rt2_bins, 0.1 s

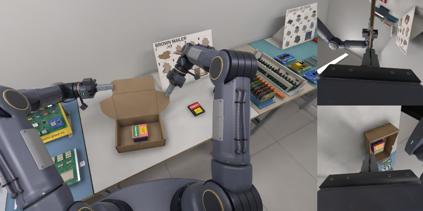R 543 -144 977, -32 51 -80, -93 2 38, 2. L 575 114 1049, -2 -100 -1, 93 -1 -37, 2. Base. Head -10 52. Camera 48 -13 1544, 60 -11 -79, -17 -98 0

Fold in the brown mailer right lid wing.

0 128 128 128 128 128 128 255 125 128 129 128 107 128 254 128 128 128 128 128
